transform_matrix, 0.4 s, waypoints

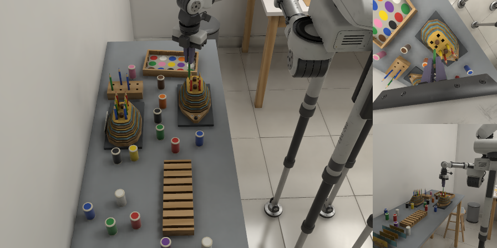R 584 -199 200, 0 -1 -100, -84 54 0, 6. Base. Camera 642 919 1032, -3 -69 -72, -100 4 0
matrix: -0.539 -0.842 0.001 0.584 -0.842 0.539 -0.007 -0.199 0.005 -0.004 -1.000 0.200; gripper: 0.006
base: 0.000 0.000 0.000

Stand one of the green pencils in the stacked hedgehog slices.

matrix: -0.517 -0.856 0.002 0.578 -0.856 0.517 -0.007 -0.198 0.005 -0.005 -1.000 0.184; gripper: 0.007
